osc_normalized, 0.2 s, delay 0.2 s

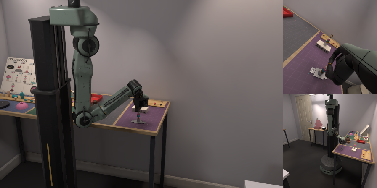R 322 292 882, 1 10 -99, 23 97 10, 0, tips 23 47 127, 27 65 130, 8 54 75, -14 51 68. Base. Camera 555 -1421 1637, -12 93 -35, 99 14 2

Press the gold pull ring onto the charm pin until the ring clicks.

[0.001, 0.000, 0.018, 0.000, 0.000, 0.000, 1.00, -0.006, -0.013, 0.006, -0.006, 0.009, 0.006, 0.000, 0.000, 0.000, 0.000, 0.000, 0.000, 0.000, 0.000, 0.000]
